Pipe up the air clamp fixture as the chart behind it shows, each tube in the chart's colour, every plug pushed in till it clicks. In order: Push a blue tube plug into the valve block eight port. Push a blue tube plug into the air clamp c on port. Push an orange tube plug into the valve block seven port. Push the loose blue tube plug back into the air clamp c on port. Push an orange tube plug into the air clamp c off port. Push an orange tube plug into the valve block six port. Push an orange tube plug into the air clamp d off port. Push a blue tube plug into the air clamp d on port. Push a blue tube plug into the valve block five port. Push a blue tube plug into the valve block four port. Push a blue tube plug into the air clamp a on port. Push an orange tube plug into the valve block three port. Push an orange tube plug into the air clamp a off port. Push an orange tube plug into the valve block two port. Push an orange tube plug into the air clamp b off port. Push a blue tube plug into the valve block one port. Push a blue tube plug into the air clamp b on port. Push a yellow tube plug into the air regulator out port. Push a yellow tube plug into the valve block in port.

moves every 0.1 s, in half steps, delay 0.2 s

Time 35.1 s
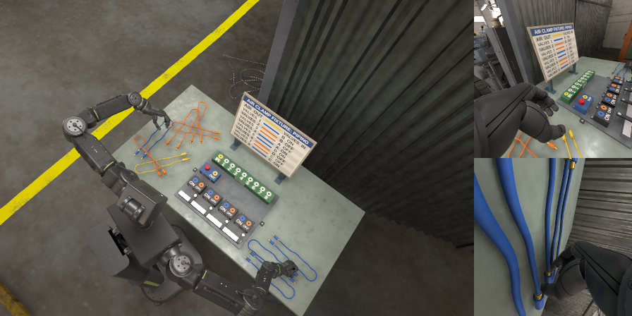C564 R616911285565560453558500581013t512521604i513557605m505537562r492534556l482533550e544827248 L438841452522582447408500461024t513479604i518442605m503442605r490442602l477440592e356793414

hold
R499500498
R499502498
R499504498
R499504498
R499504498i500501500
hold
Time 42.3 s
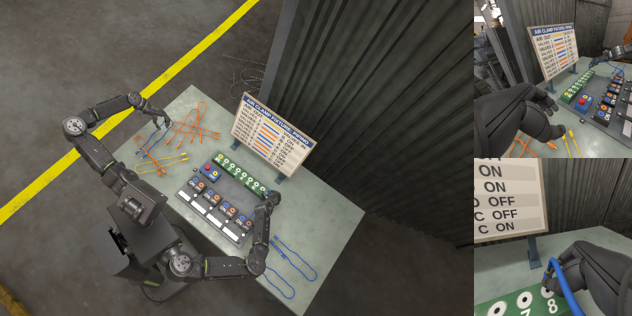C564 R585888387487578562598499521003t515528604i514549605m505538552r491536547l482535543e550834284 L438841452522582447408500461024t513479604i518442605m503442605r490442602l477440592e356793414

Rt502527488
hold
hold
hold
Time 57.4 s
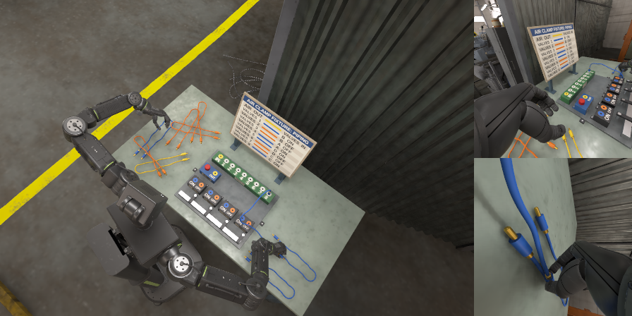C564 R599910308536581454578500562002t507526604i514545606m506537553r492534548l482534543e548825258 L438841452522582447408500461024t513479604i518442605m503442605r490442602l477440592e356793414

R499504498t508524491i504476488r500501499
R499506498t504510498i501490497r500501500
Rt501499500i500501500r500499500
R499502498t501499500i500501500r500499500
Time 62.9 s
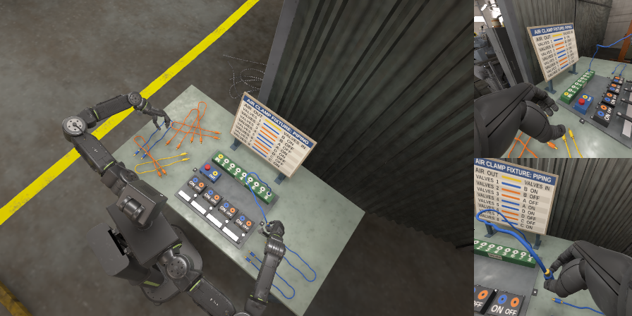C564 R568841333467588535576503565002t510527604i514548605m505537553r492535547l482535543e536808233 L438841452522582447408500461024t513479604i518442605m503442605r490442602l477440592e356793414

R380542594525500524500e534502552
R382556590523500523500
R394576582520498520500
R406600572514498514500
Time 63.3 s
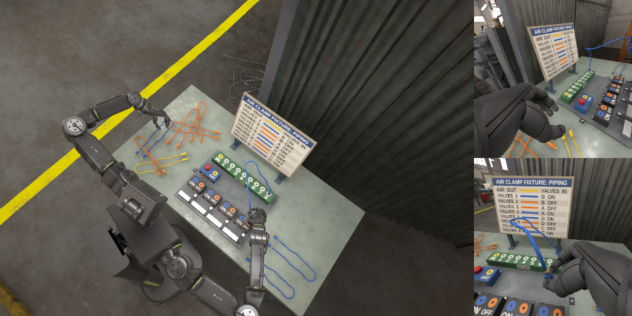C564 R549847350456577547576504565002t512528604i514548605m505537553r491536547l482535543e541808239 L438841452522582447408500461024t513479604i518442605m503442605r490442602l477440592e356793414

R422620556508498509500
R439636542502498503500t503527488
R455636530498498501500
R467626522496498498500
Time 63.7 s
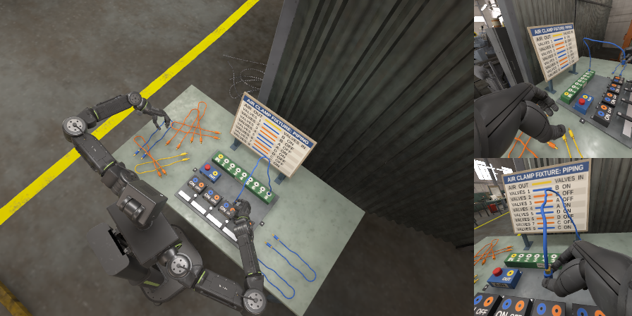C564 R535859362450569552575505566002t514528604i514548606m505537553r491536547l482535543e547815251 L438841452522582447408500461024t513479604i518442605m503442605r490442602l477440592e356793414

R474604515
R481582510498500497500
R487554506
hold
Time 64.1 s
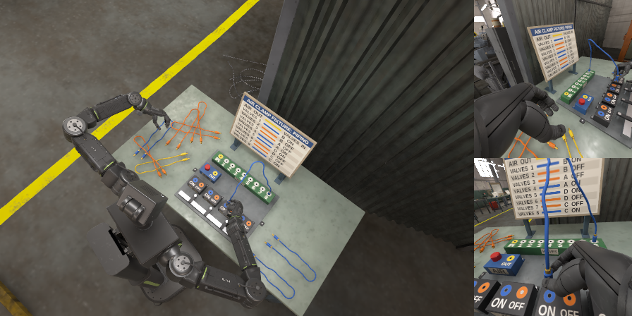C564 R527882368449570550574506567002t514528604i514548606m505537553r491536547l482535543e548829259 L438841452522582447408500461024t513479604i518442605m503442605r490442602l477440592e356793414

Rt501527488i505473485
hold
hold
hold
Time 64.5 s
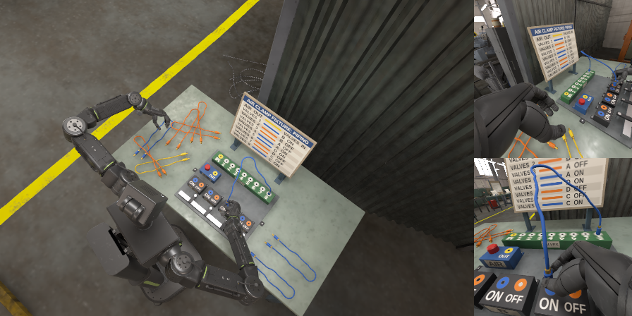C564 R525889369449570550574506567002t514528604i514548606m505537553r491536547l482535543e547835261 L438841452522582447408500461024t513479604i518442605m503442605r490442602l477440592e356793414

hold
hold
hold
hold
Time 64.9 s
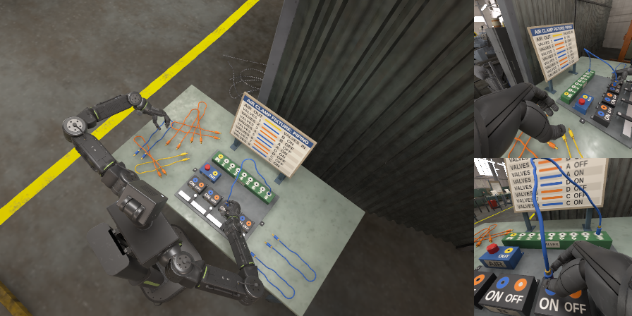C564 R525889369449570550574506567002t511528604i514548606m505537553r491536547l482535543e547835261 L438841452522582447408500461024t513479604i518442605m503442605r490442602l477440592e356793414

hold
hold
hold
Rt508526489
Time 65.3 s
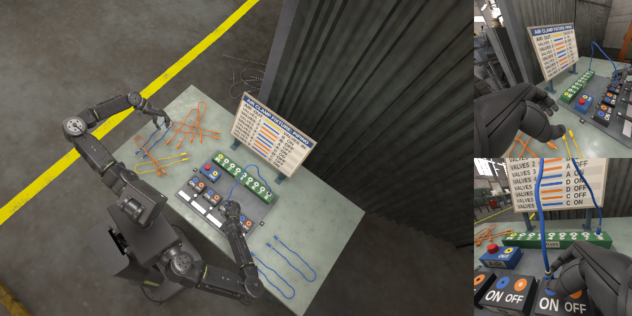C564 R525889369449570550574506567002t509528604i514548606m505537553r491536547l482535543e547835261 L438841452522582447408500461024t513479604i518442605m503442605r490442602l477440592e356793414

hold
hold
hold
hold
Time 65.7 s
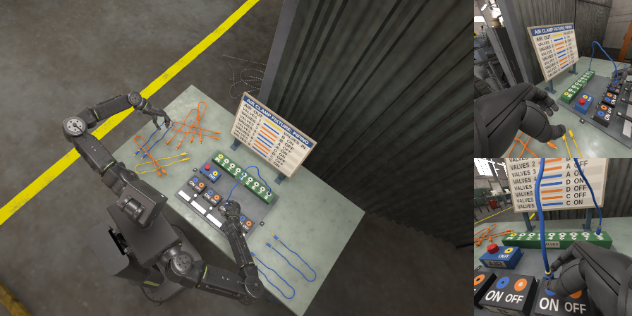C564 R525889369449570550574506567002t509528604i514548606m505537553r491536547l482535543e547835261 L438841452522582447408500461024t513479604i518442605m503442605r490442602l477440592e356793414

hold
hold
hold
hold
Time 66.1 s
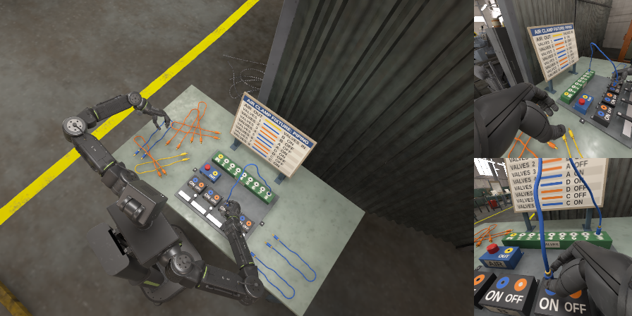C564 R525889369449570550574506567002t510528604i514548605m505537553r491536547l482535543e547835261 L438841452522582447408500461024t513479604i518442605m503442605r490442602l477440592e356793414

hold
R499508498
R499516498
R498518497t508527488i505473485e500504507
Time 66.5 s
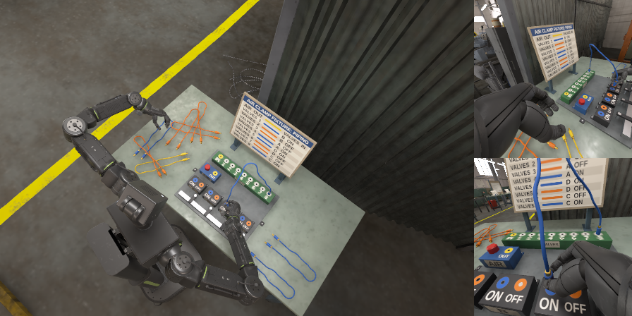C564 R525889369449570550574506567002t510528604i514548605m505537553r491536547l482535543e547835261 L438841452522582447408500461024t513479604i518442605m503442605r490442602l477440592e356793414

R498512497e501500504
R501508497e501500504
R501508497e499502503
R501508497e498506504
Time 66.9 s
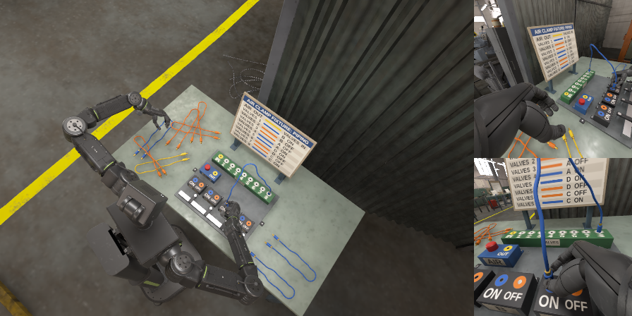C564 R525892369449570550574505567003t512527604i514548605m505537553r491536547l482535543e547835262 L438841452522582447408500461024t513479604i518442605m503442605r490442602l477440592e356793414

R499506498t502528487
R499504498
hold
Rt500527488
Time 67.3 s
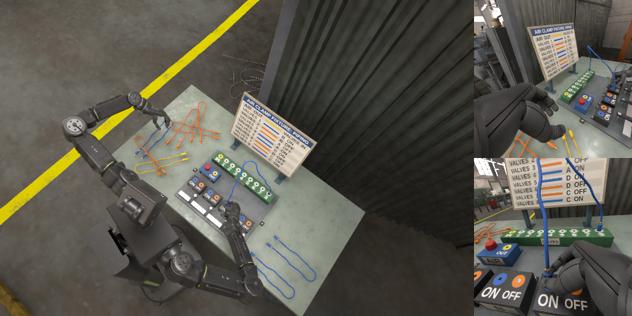C564 R525893369449570550574505567003t515527604i513548605m505537553r491536547l482535543e547836262 L438841452522582447408500461024t513479604i518442605m503442605r490442602l477440592e356793414

hold
hold
hold
R499498496t499527488
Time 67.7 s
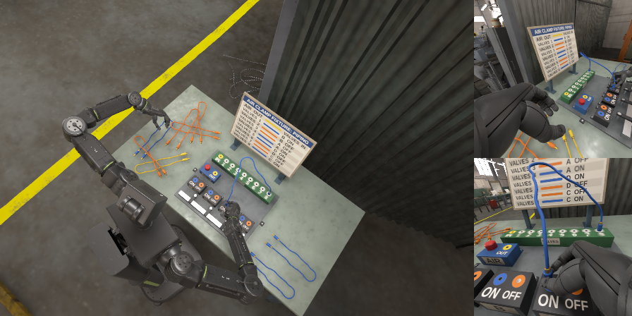C564 R525893369449570550574505567003t515527604i513548605m505537553r491536547l482535543e547836262 L438841452522582447408500461024t513479604i518442605m503442605r490442602l477440592e356793414

R499492496
R501490497
R499490498
R499492498
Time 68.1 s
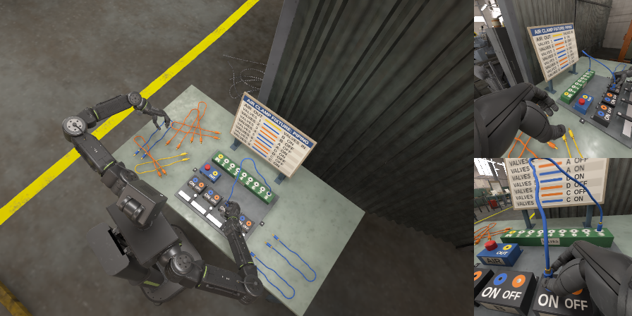C564 R525892369449570550574506567003t514527604i513548605m505537553r491536547l482535543e547836262 L438841452522582447408500461024t513479604i518442605m503442605r490442602l477440592e356793414

hold
hold
hold
hold
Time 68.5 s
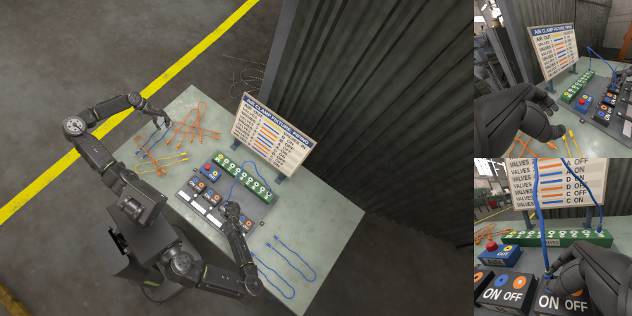C564 R525891369450570550574506567002t511528604i513548605m505537553r491536547l482535543e547835262 L438841452522582447408500461024t513479604i518442605m503442605r490442602l477440592e356793414

hold
hold
hold
hold
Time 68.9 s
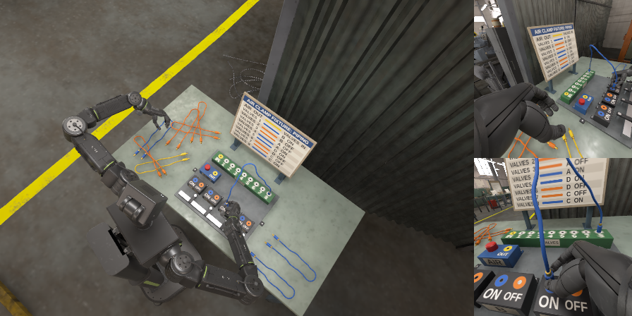C564 R525891369449570550574506567002t509528604i514548605m505537553r491536547l482535543e547835262 L438841452522582447408500461024t513479604i518442605m503442605r490442602l477440592e356793414

hold
Rt508526489
hold
hold
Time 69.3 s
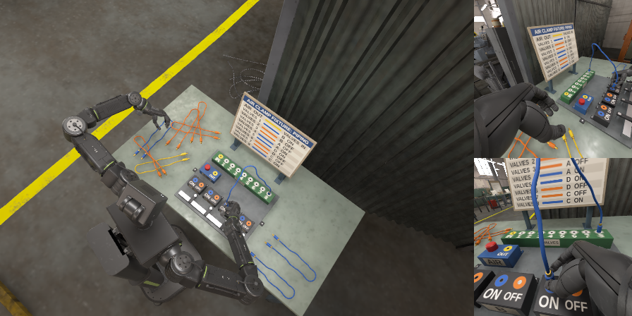C564 R525891369450570550574506567002t507528604i514548605m505537553r491536547l482535543e547835262 L438841452522582447408500461024t513479604i518442605m503442605r490442602l477440592e356793414

hold
hold
hold
Rt509526489
R498500497
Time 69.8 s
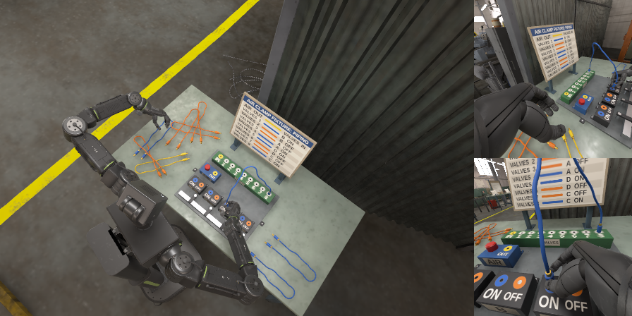C564 R525891369449570550574506567002t508528604i514548605m505537553r491536547l482535543e547835262 L438841452522582447408500461024t513479604i518442605m503442605r490442602l477440592e356793414

R498504497
R498506497
R499508498
R499506498
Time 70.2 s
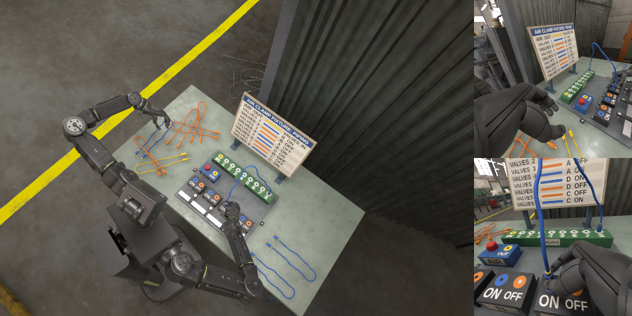C564 R525892369449570550574506567002t510528604i514548605m505537553r491536547l482535543e547835262 L438841452522582447408500461024t513479604i518442605m503442605r490442602l477440592e356793414

hold
hold
hold
hold
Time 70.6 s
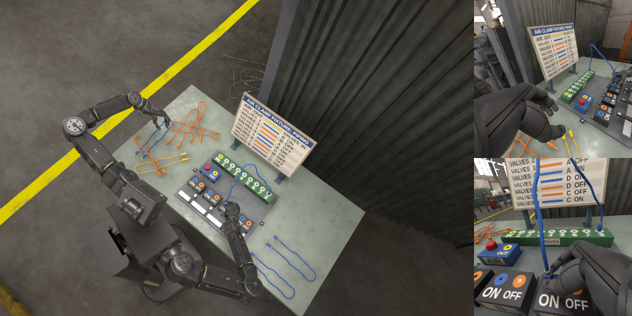C564 R525892369449570550574505567003t512527604i514548605m505537553r491536547l482535543e547836262 L438841452522582447408500461024t513479604i518442605m503442605r490442602l477440592e356793414

hold
hold
R498498497
R498492497
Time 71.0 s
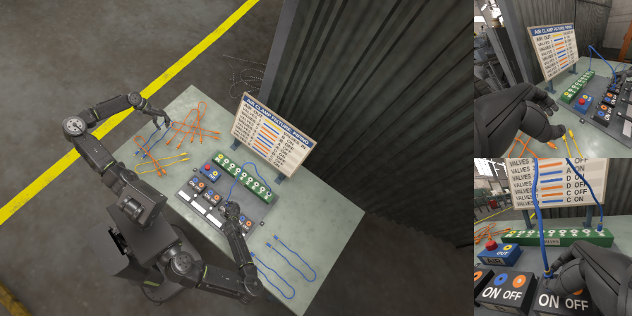C564 R525892369450570550574505567003t512527604i514548605m505537553r491536547l482535543e547836262 L438841452522582447408500461024t513479604i518442605m503442605r490442602l477440592e356793414

R498490497
R501488497
R501492497
hold
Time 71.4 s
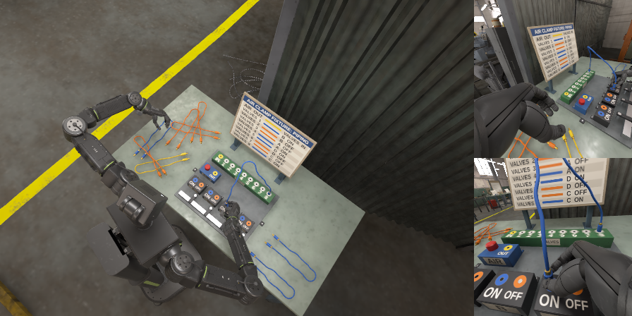C564 R525892369450570550574506567003t512527604i513548605m505537553r491536547l482535543e547836262 L438841452522582447408500461024t513479604i518442605m503442605r490442602l477440592e356793414

hold
hold
R504500499
R509502499t504527488i506472484
R509504499
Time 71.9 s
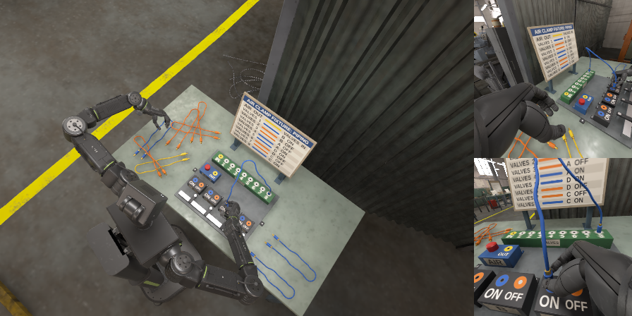C564 R525891369449570550574506567003t512527604i513548605m505537553r491536547l482535543e547835262 L438841452522582447408500461024t513479604i518442605m503442605r490442602l477440592e356793414

R506506498
R502506499
R499506498
R499506498
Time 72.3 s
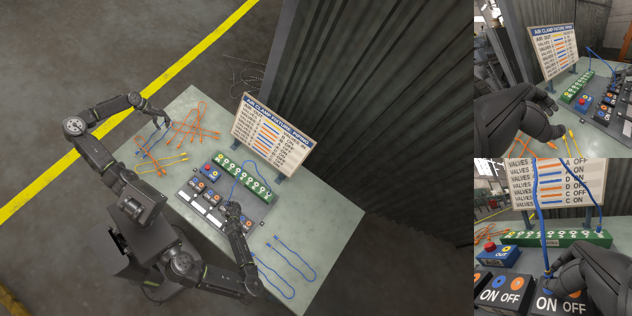C564 R526892369449570550574506567003t512527604i513548605m505537553r491536547l482535543e547835262 L438841452522582447408500461024t513479604i518442605m503442605r490442602l477440592e356793414

R501506497
R501506497
hold
Rt503527488
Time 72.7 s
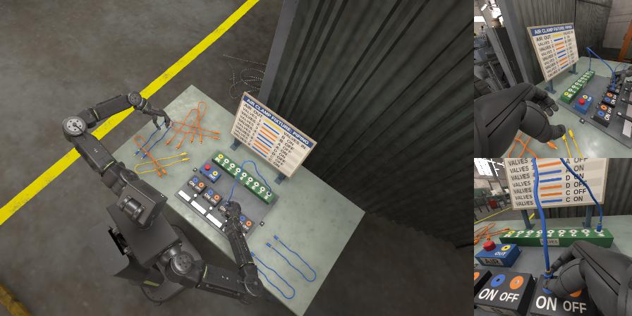C564 R526893369449570550574506567003t512527604i513548605m505537553r491536547l482535543e547836262 L438841452522582447408500461024t513479604i518442605m503442605r490442602l477440592e356793414

hold
hold
hold
hold
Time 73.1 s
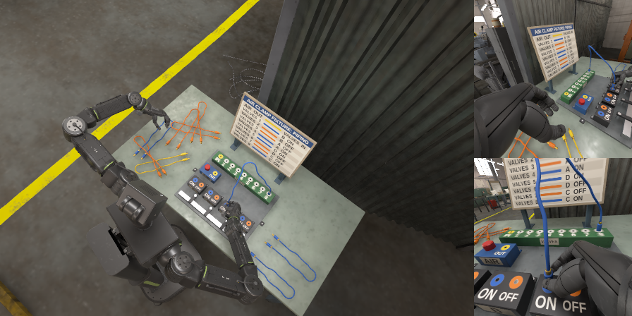C564 R526893369449570550574505567003t512527604i513548605m505537553r491536547l482535543e547836262 L438841452522582447408500461024t513479604i518442605m503442605r490442602l477440592e356793414

R496500498498500489500
R492500498495500482500
R491506497496500483500
R493512497498500489500t502527488
R495518496
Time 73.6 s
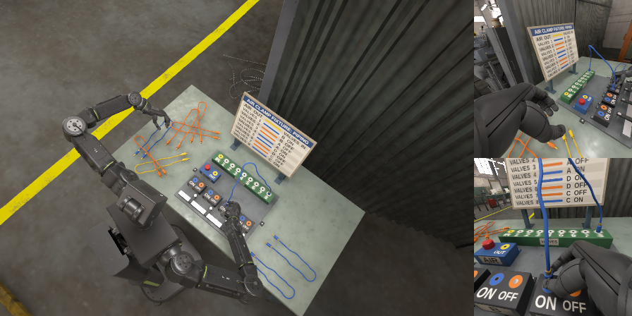C564 R526893369451572549574504567003t512527604i513548605m505537553r491536547l482535543e547837263 L438841452522582447408500461024t513479604i518442605m503442605r490442602l477440592e356793414

R497522495
R498522494
R498524494
R499524496
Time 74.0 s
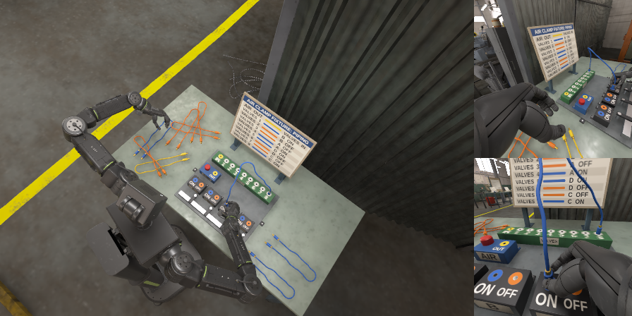C564 R525895369456575549574500567003t512527604i514548605m505537553r491536547l482535543e546838263 L438841452523582447408500461024t513479604i518442605m503442605r490442602l477440592e356793414

Rt503528487i505473485
hold
hold
hold
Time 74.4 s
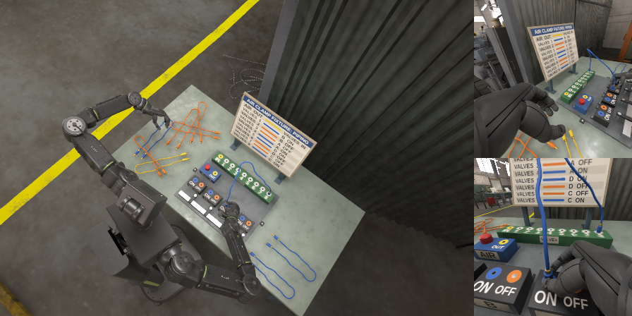C564 R526896369456575549574500567002t513528604i514548605m505537553r491536547l482535543e546839263 L438841452523582447408500461024t513479604i518442605m503442605r490442602l477440592e356793414

R498500497
R499490498
R499490498
hold
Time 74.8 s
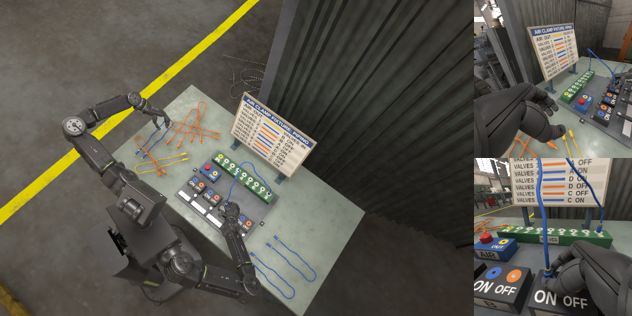C564 R526896369456575549574500567002t514528604i514549606m505537553r491536547l482535543e546839263 L438841452523582447408500461024t513479604i518442605m503442605r490442602l477440592e356793414

hold
hold
hold
Rt505527487
Lt500504501i500495501m500503498r500501500
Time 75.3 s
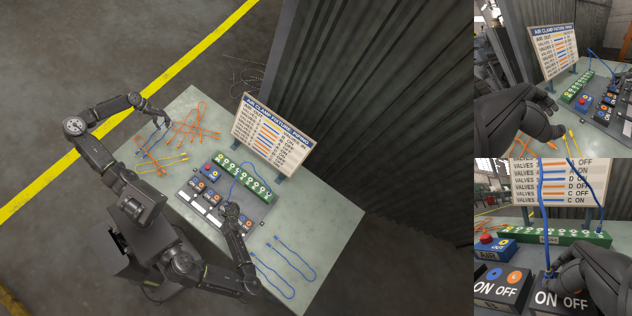C564 R525896369456576548574501567002t512528604i514549606m505537553r491536547l482535543e546839263 L438841452522582447408500461024t513479604i518442605m503442605r490442602l477440592e356793414

Lt500513502i499485502m500514488r500510494l501505499
Lt500523501i496476500m501521472r501522480l504519491
Lt500526498i495476497m502515468r502523462l506527476
Lt500519497i496484497m501506472r501514465l504521464
Lr500503477l501507472
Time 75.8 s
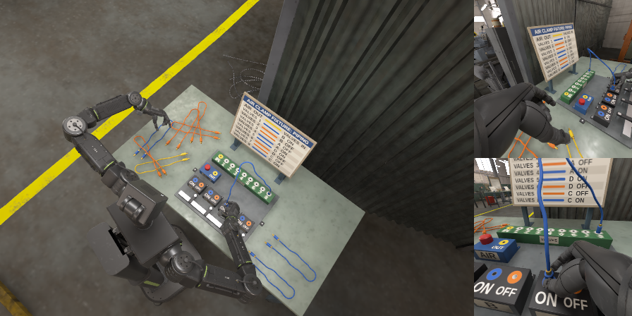C564 R525896369456576548574500567002t512528604i514549606m505537553r491536547l482535543e546839263 L438841452522582447408500461042t512496606i515422607m504461585r491459588l480454586e356793414

Rt506528488i505473486 Lm500501493r501500492l500500484
Lm500500497l500500496
Lr501500498l501501497
Lr500499497l500500498
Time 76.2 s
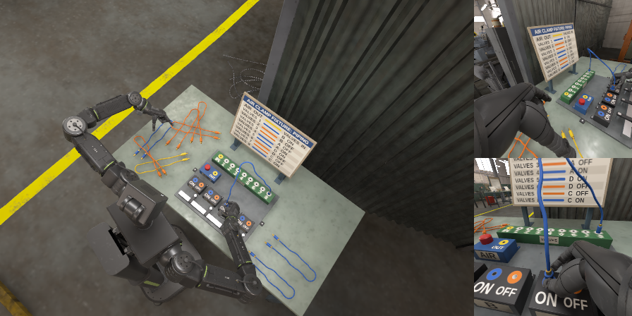C564 R525896369456576548574500567002t512528604i514549606m505537553r491536547l482535543e546839263 L438841452522582447408500461059t512510603i513413604m505464563r491467558l482467553e356793414

Ll500499498
Lr500499499
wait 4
Rt506524489i505476488
Rt503511497i502490497
R503492493t500499500i500501500
R507484488t500499500i500501500
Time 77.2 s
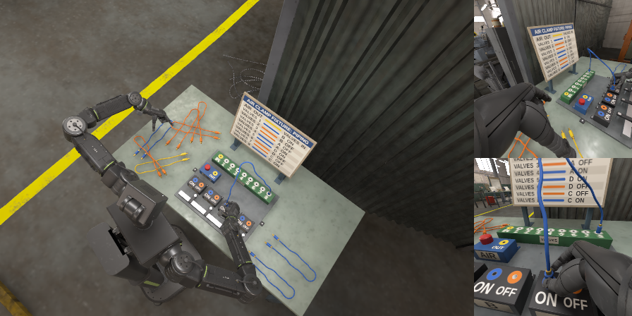C564 R525896369456576548574500567002t512528604i513549606m505537553r491536547l482535543e546839263 L438841452522582447408500461060t512511603i513413604m505463562r492466555l482467550e356793414

R514472481t500498500i500501500e507468486
R521460474t500498500i500501500
R534430461t500496500i499504500r500500501
R544398447t500494500i499507499m500499504l500499503
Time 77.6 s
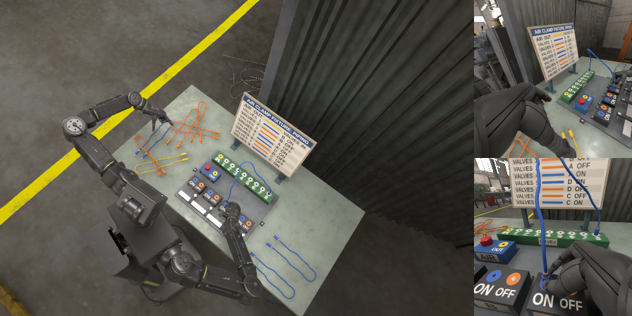C564 R527892368456576549574500567006t512526605i513551606m505537553r491536547l482535543e546837262 L438841452522582447408500461060t512511603i513413604m505463562r492466555l482467550e356793414

R552378430499498498500t501496500r500498505
R552374415497494499500m500498504r500499503l501498503
R554386397496492498500i500501500m500500505r500499505l501499504
R555400384497490499500
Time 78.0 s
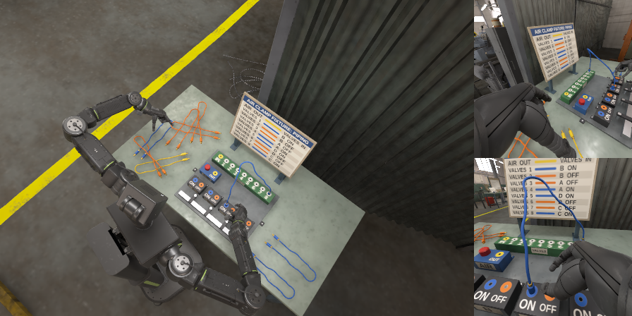C564 R534877359457576548574500567014t512521605i513558605m505536557r491535550l481534546e547824252 L438841452522582447408500461060t512511603i513413604m505463562r492466555l482467550e356793414

R559414375499490498500m500501503r500499504
R558422370499490498500r500500502l500500501
R558426366499488498500m500500502l500500501
R557426364498488497500r500500501
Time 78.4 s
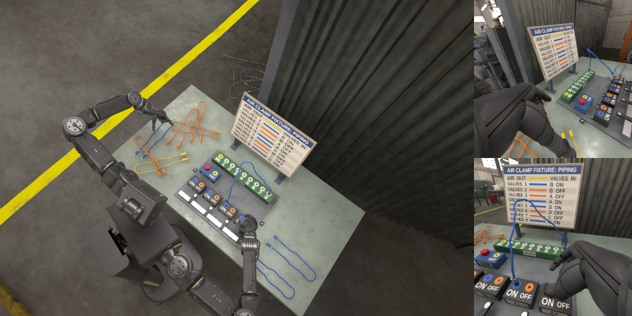C564 R544861340456578544571501570014t512520605i513558605m505536561r491534554l482533549e537812234 L438841452523582447408500461060t512511603i513413604m505463562r492466555l482467550e356793414

R558428363498486497500e421524439
R559428365498486497500e437526455
R560430362498488497500e451526470
R559436365496488498500e464518478
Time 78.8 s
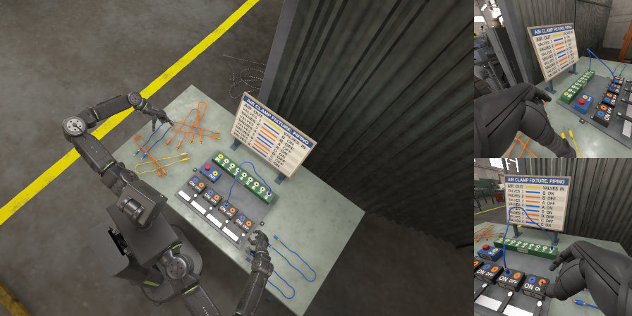C564 R553850321455579541568500573014t512520605i513558605m505536562r491534555l482533550e522814219 L438841452523582447408500461060t512511603i513413604m505463562r492466555l482467550e356793414

R555452373496490498500e478514488
R549468389496490498500
R536494414
R524514439497494499500
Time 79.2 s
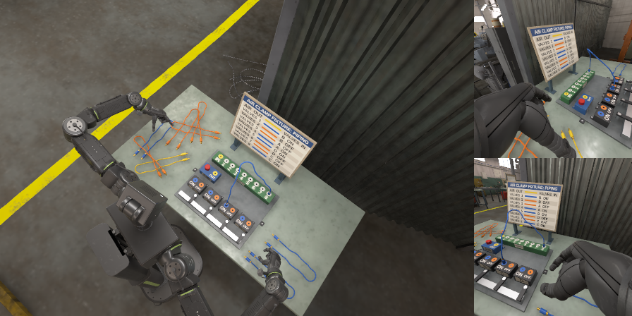C564 R563840299455581537563500577014t512520605i513558605m505536563r491534556l482533550e515818215 L438841452522582447408500461060t512511603i513413604m505463562r492466555l482467550e356793414

R515518464
hold
R502504492499498498500
hold
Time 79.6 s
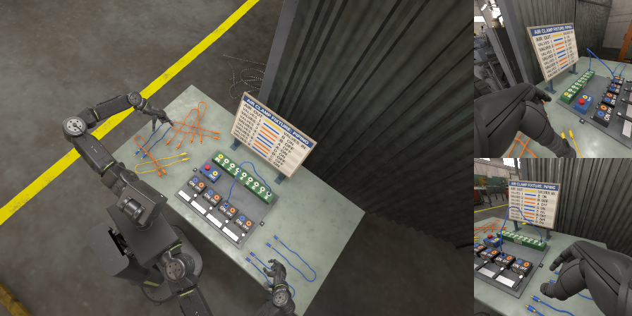C564 R568841287454581535560500580014t512520605i513558605m505536563r491534556l482533550e513819214 L438841452522582447408500461060t512511603i513413604m505463562r492466555l482467550e356793414

hold
hold
B500502498
B499509488
B498520473
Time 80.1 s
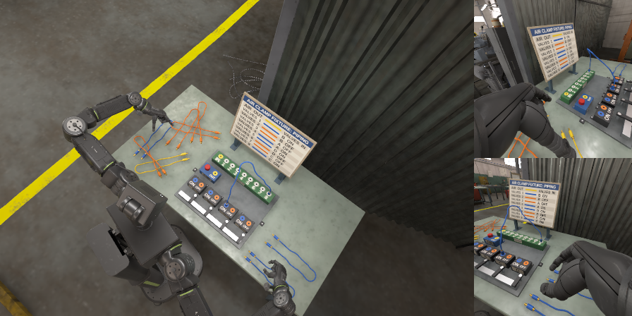C564 R568841286454582534560500580014t512520605i513558605m505536563r491534556l482533550e513819214 L438841452522582447408500461060t512511603i513413604m505463562r492466555l482467550e356793414

R493496505 B498531458
B497540445
B497547436
B497551431
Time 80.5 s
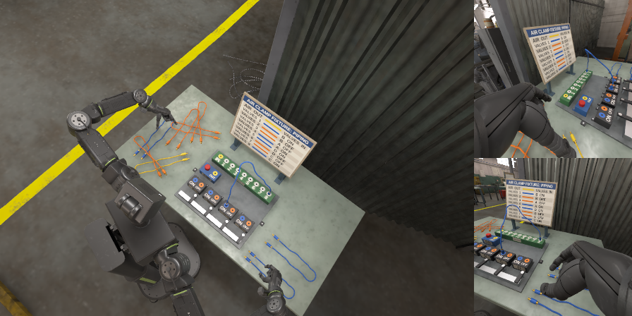C564 R561842281456582538566500575014t512520605i513558605m505536563r491534556l482533550e501819214 L444840456518582446405500468060t512511603i513413604m505463562r492466555l482467550e359793425

B497552430
B497550432
B498545438
B498537449
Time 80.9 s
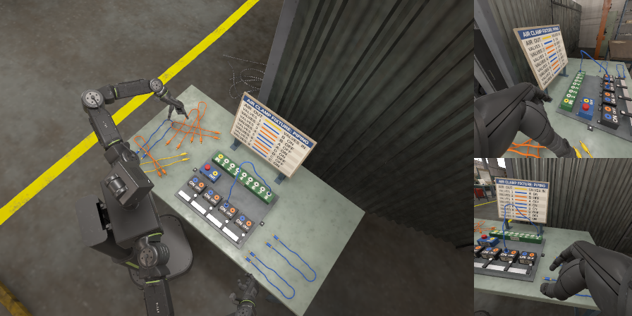C564 R538841273465582546579500561014t512520605i513558605m505536563r491534556l482533550e466819218 L458841468507582443401500487060t512511603i513413604m505463562r492466555l482467550e369793454

B498527463
B499516478
hold
hold
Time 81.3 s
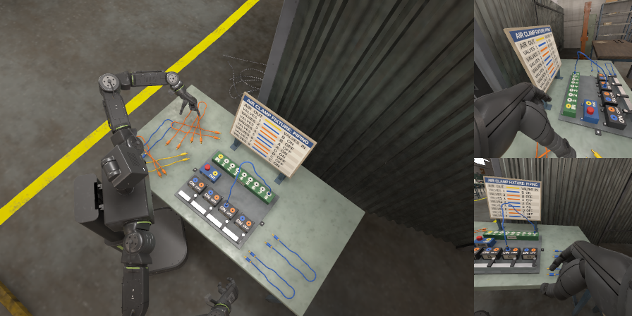C564 R520841270473582550588500548014t512520605i513558605m505536563r491534556l482533550e440819226 L472841475498582443400500503060t512511603i513413604m505463562r492466555l482467550e382793474

hold
hold
hold
hold
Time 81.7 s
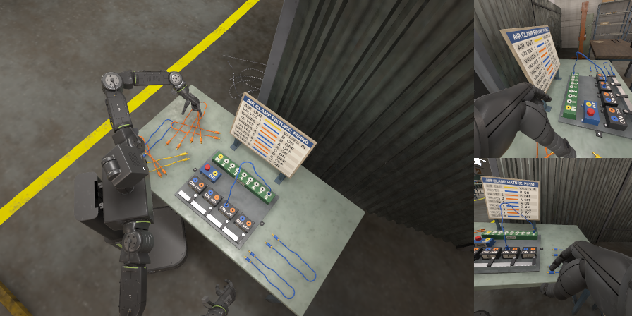C564 R519841268473582551589500546014t512520605i513558605m505536563r491534556l482533550e438819227 L474841474497582443400500505060t512511603i513413604m505463562r492466555l482467550e383793476

hold
hold
hold
hold
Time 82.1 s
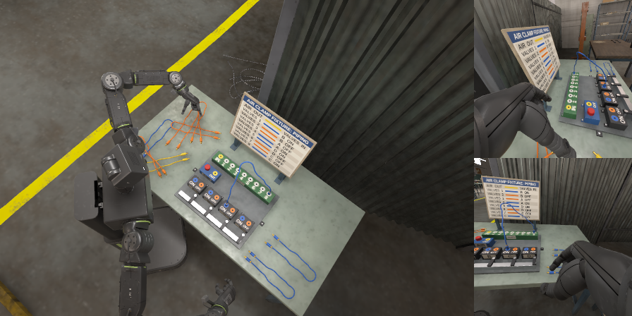C564 R519841269473582551589500546014t512520605i513558605m505536563r491534556l482533550e438819227 L473841474497582443400500504060t512511603i513413604m505463562r492466555l482467550e383793476

L496504502t500497501i500501500
L494522515497502501500t500490501i500506501
L492550528496504500500t500489501i500511501
L491590542490506501500t500488500i500509499
